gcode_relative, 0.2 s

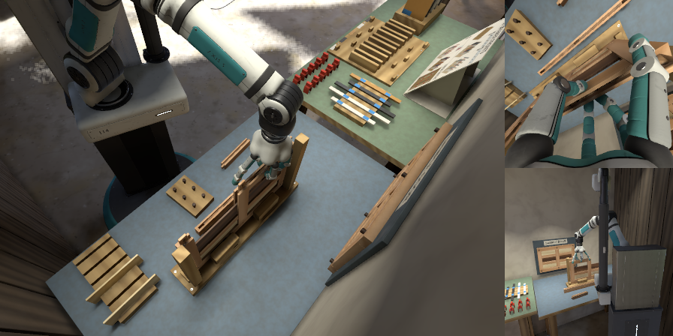R 497 320 263, -4 -1 -100, 93 36 -4, 18, tips 0 -17 147, 89 -29 145, 10 14 146, -10 13 146, -89 -29 145. Base. Camera 845 70 934, -46 27 -85, 44 89 5

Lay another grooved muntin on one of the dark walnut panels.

G91 G1 X0.7 Y0.3 Z-25.8 A0.2 B-0.4 C0.0 S2.6
